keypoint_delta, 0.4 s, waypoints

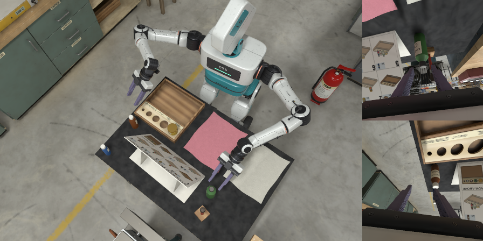R -348 1496 808, -51 79 -35, 56 0 -83, 68. L 102 1527 325, -53 64 -55, 72 0 -69, 54. Base. Camera 1698, -4 91 41, 100 5 0

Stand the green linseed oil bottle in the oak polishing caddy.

R500500500 L479526477501500499501501499 B500500500
